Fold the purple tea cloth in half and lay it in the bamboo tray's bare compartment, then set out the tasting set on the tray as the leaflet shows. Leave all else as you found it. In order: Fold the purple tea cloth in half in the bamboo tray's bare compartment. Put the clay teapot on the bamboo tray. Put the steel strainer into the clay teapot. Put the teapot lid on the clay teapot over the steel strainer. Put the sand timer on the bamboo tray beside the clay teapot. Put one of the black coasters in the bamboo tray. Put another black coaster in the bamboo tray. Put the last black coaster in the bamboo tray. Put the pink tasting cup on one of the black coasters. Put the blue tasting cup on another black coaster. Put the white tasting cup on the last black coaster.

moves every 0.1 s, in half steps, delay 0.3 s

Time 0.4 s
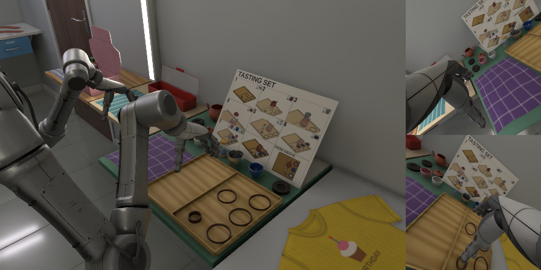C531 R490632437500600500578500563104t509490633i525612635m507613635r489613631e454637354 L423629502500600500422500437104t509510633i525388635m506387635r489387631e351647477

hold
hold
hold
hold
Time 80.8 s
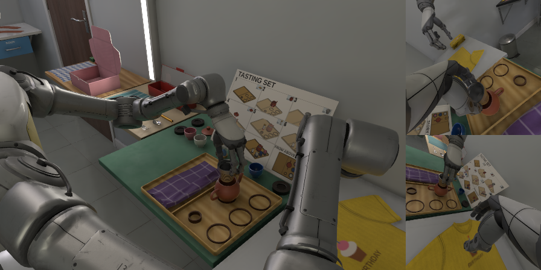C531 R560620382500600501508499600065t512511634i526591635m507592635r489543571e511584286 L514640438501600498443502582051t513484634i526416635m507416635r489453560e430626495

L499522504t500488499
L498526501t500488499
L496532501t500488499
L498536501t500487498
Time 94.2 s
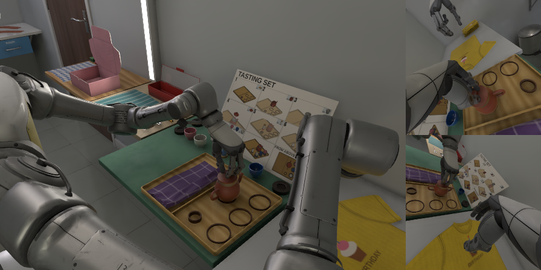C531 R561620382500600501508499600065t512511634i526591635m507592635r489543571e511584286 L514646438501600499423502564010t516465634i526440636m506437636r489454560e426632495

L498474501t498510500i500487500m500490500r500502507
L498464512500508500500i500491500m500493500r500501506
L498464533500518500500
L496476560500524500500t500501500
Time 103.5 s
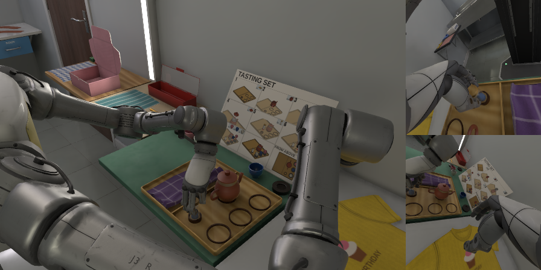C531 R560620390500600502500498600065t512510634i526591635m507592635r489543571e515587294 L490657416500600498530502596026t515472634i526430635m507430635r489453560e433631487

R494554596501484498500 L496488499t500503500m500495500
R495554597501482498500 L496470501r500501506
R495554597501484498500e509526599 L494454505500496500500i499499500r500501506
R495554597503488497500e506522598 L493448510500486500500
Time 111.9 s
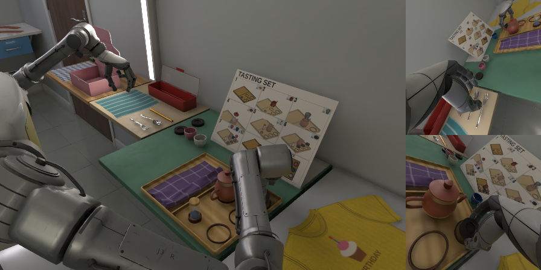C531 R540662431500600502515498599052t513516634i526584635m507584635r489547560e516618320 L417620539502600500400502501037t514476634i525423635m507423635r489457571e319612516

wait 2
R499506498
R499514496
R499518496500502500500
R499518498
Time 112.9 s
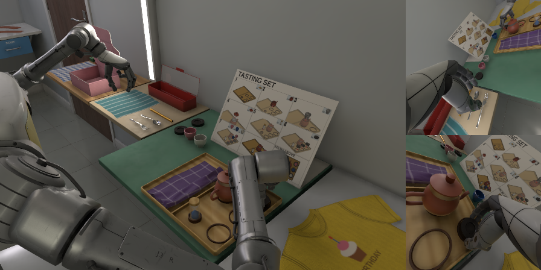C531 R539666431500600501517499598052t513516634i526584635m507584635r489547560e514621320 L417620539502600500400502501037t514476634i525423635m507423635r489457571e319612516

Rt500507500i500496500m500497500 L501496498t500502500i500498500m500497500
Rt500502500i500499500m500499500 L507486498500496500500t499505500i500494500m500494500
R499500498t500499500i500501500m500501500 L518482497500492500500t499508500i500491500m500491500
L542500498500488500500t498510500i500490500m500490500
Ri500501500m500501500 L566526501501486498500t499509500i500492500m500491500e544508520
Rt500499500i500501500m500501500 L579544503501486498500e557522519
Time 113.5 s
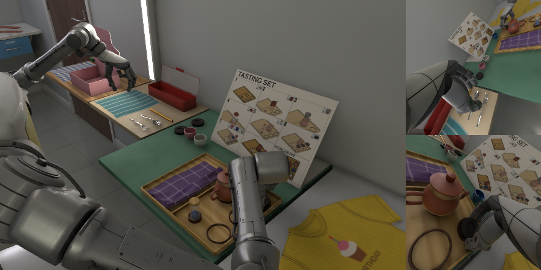C531 R539666431500600502517498598052t513516634i526584636m507584635r489547560e514621320 L417619539502600500400502500042t514478634i525420635m507420635r489457571e319612516

Rt500497500i500503500m500503500 L583552502501488498500e564530517
Rm500504501 L583556502501488498500e565532514
R499496496t500499500m500504501 L584556500501486498500e570540509
R499482496m500504501 L582556500502486499500e576544504
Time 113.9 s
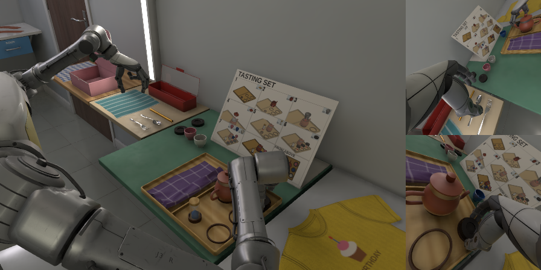C531 R539666431500600502517498598054t513515634i526586636m507585635r489547560e514621320 L427622540502600500400502492062t512488634i525410635m507409635r489457571e327612520

R503462490m500501500r500498505 L581556502502486499500e578548499
R511444470502496501500 L581556502502488499500
R520434448r500499506 L582558500501490498500
R529430433500496500500r500499506 L578556499501488498500
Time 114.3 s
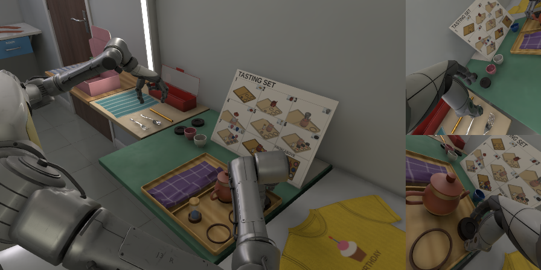C531 R539665431500600501517499598060t512512634i526588636m507589636r489547560e515621320 L447636541501600500402501481065t512490634i525409635m507408635r489457571e342619522

R530430428500496500500r500499505 L569554500502488499500
R530430428500496500500r500499504 L550544501502488499500
R530428428500496500500r500499502 L530532499503490497500
R531428426 L513516498501492496500
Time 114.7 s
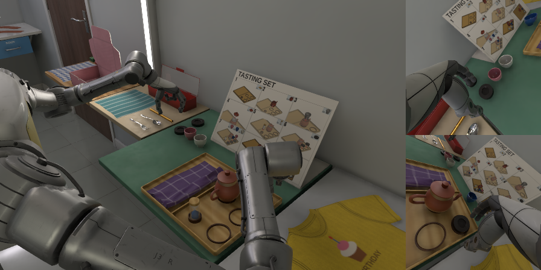C531 R543653422500600502515498599060t512513634i526588636m507589635r489545567e516611311 L464648542501600499404501473065t512490634i525409635m507408635r489457571e358628521

R531428426499496502500 L502506499
R530432428 L500500500500500500500
R530432428500496500500
R530438428498496499500 L498498499
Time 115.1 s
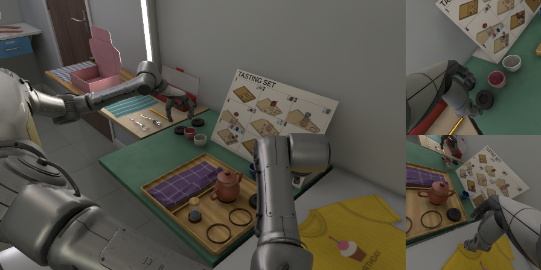C531 R549640408501600503513497599060t512513634i526588636m507589635r489543571e515599299 L472656542502600501406502466065t512490634i525409635m507408635r489457571e364633518

R528448429
R523470444499496502500
R516490461
R508500481
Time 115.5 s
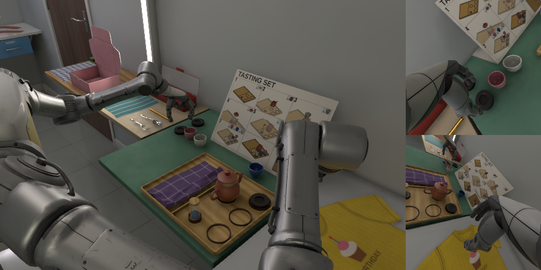C531 R557624391501600502509497600060t512513634i526588636m507589635r489543571e513589290 L472656542502600500406502466065t512490634i525409635m507408635r489457571e365633518

hold
hold
R496498499
hold
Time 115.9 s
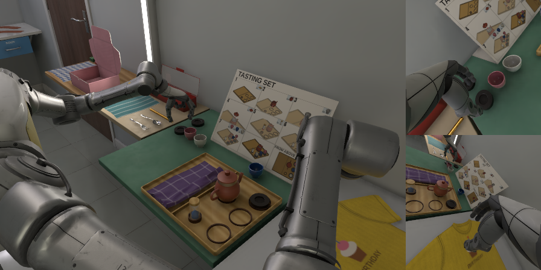C531 R561621382500600503508497600060t512513634i526588636m507589635r489543571e511586286 L472656542502600500406502466065t512490634i525409635m507408635r489457571e365633518

hold
hold
R498500501 L498498501
hold
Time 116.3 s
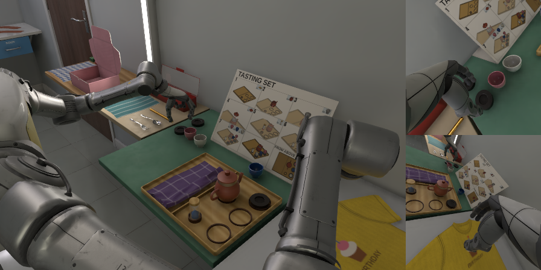C531 R561621382500600502508498600060t512513634i526588636m507589635r489543571e511586286 L472656542502600500406502466065t512490634i525409635m507408635r489457571e365633518

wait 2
L498516499
L498536499
L498544499
L496542499
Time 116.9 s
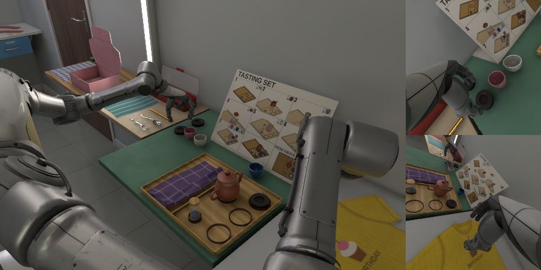C531 R561621383500600502508498600060t512513634i526588636m507589635r489543571e511586286 L472656542502600500406502466065t512490634i525409635m507408635r489457571e365633518

L496538499
L498530499
L498518499
hold
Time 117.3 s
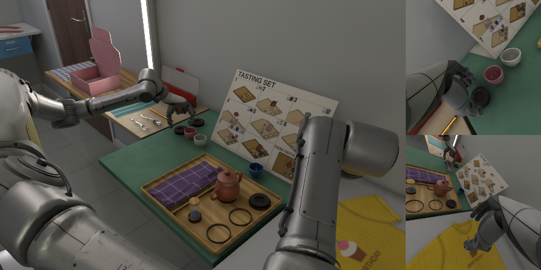C531 R561621383500600502508498600060t512513634i526588636m507589635r489543571e511586286 L472664542502600500406502466065t512490634i525409635m507408635r489457571e364636516

hold
hold
Lt501495500i500504500m500503500
Lt501494500i500505500m500505500
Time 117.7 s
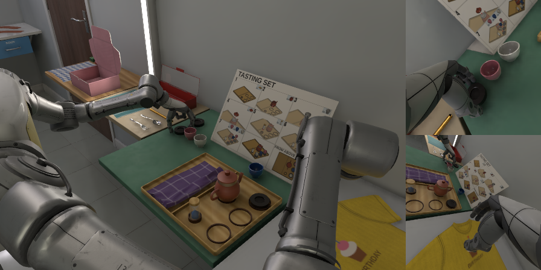C531 R561621382500600502508498600060t512513634i526588636m507589635r489543571e511586286 L472669542502600500406502466065t512490634i525409635m507408635r489457571e363638515

Li500505500m500505500
Lt501496500i500505500m500505500
Lt501496500i500505500m500505500
Lt500501500i500499500m500505500
Lt500496500i500501500m500501500r500500499
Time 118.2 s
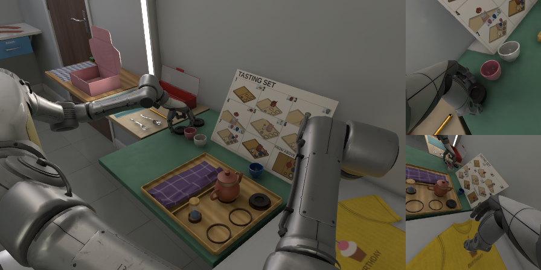C531 R561621382500600502508498600060t512513634i526588636m507589635r489543571e511586286 L472669542502600500406502466056t513485634i525413635m507413635r489457571e363638515

Lt501491499i500503500m500501499r500500497
Lt501489499i500504500m500502499
Lt501490499i500505500m500505499r500500497
Lt500491499i499506499r500500497
Lt500492499r500500497
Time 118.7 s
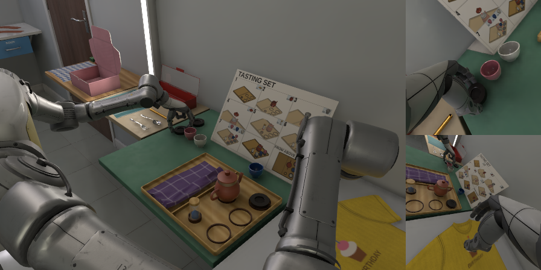C531 R561621382500600502508498600060t512513634i526588636m507589635r489543571e511586286 L472669542502600500406502466054t513485634i525415635m507415635r489457571e363638515

Lt500491499r500500497
L498486499
L498466499t500491499i500504500r500499497
L500444487
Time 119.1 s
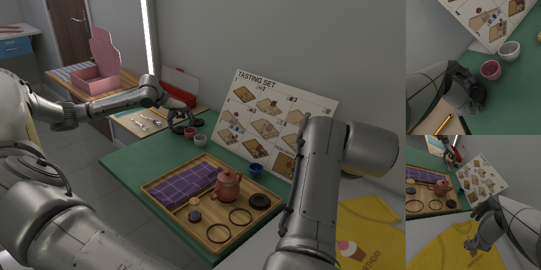C531 R561621383500600502508498600060t512513634i526588636m507589635r489543571e511586286 L472669542502600500406502466052t513484634i526416635m507415635r489457566e363638515

L504426468
L507424444t500491499r500499498
L510434419
L517450405
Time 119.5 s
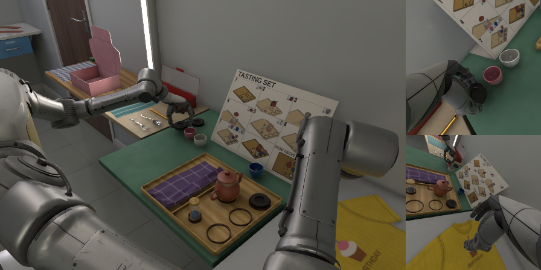C531 R561621383500600502508498600060t512513634i526588636m507589635r489543571e511586286 L472663542502600500406502466052t513484634i526416635m507415635r489456563e363636516

L525460397t501491499r499498499
L532470395
L537476398
L541480400500500500500
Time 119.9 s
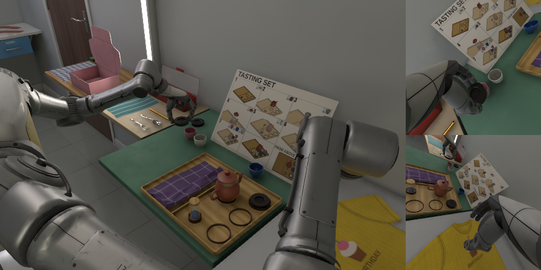C531 R561621382500600502508498600060t512513634i526588636m507589635r489543571e511586286 L474649526502600501406503465052t513484634i526416636m507415635r489455561e368635517

L542482398
L542484398
L544486398
L546488399
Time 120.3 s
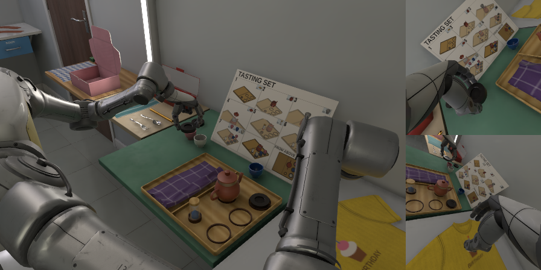C531 R561621382500600502508498600060t512513634i526588636m507589635r489543571e511586286 L484643502502600501406503465052t513483634i526416636m507415635r488453560e382637514

L546488399
L545488401
L542488402
L543486400
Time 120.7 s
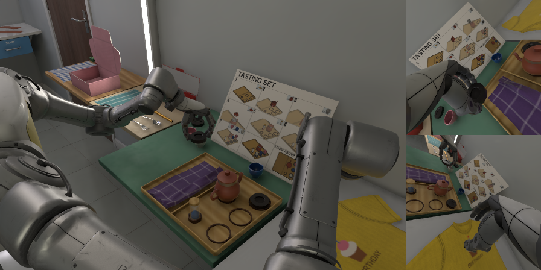C531 R561621382500600502508498600060t512513634i526588636m507589635r489543571e511586286 L494641480502600501406502465052t513483634i526416636m507415635r488453560e400639506

L543486400
L545486401
L545488401e573476441
L544488398e571454461
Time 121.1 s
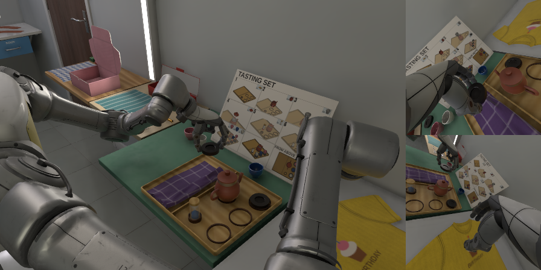C531 R561621382500600502508498600060t512513634i526588636m507589635r489543571e511586286 L502639461502600501406502465052t513483634i526416636m507415635r488453560e418639495

L543490400e570432477
L542502404e565424484
L540522410e557426484
L534544425e543436488
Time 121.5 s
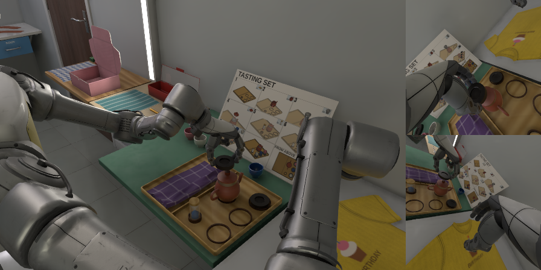C531 R561621382500600502508498600060t512513634i526588636m507589635r489543571e511586286 L514636437502600502406502465052t513483634i526416636m507415635r488453560e434633483

L523564446e527454494
L511580470e508490494
L504586489498500499500
L499580498
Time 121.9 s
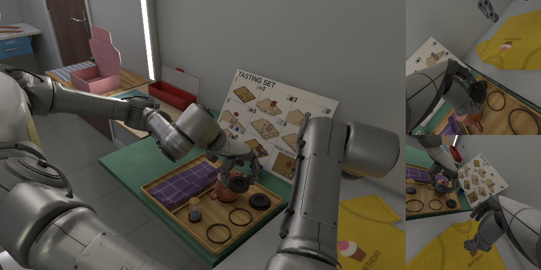C531 R561621382500600502508498600060t512513634i526588636m507589635r489543571e511586286 L522643419502600502406502465052t513483634i526416636m507415635r488453560e446618480

L498564499
L498538501498500499500
L498516501
hold
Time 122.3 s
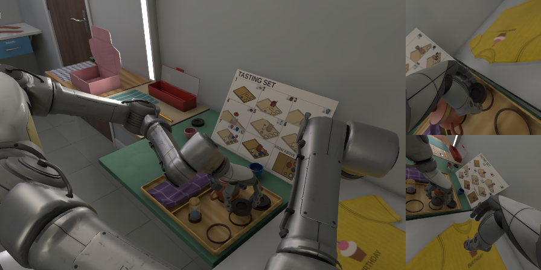C531 R561621382500600502508498600060t512513634i526588636m507589635r489543571e511586286 L524660416502600502406502465052t513483634i526416636m507415635r488453560e446620478

hold
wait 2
Lt501491499i499505499
L497496503
hold
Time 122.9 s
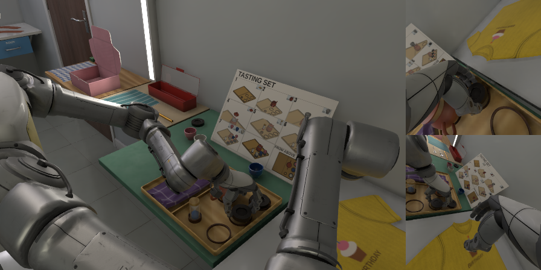C531 R561621382500600502508498600060t512513634i526588636m507589635r489543571e511586286 L524664416502600501406502465052t513483634i526416636m507415635r488453560e444623477

hold
hold
L492504498
L490508497
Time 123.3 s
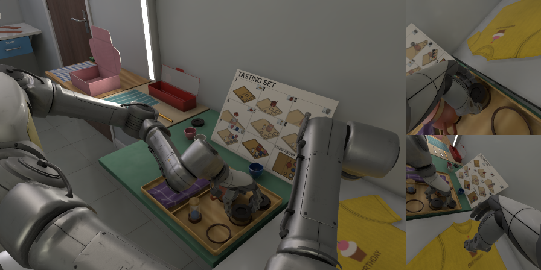C531 R561621382500600502508498600060t512513634i526588636m507589635r489543571e511586286 L524664416502600501406502465052t513484634i526416635m507415635r488453560e444623478

L492512498498502499500
L496512499
L498510501500500500500
hold
hold
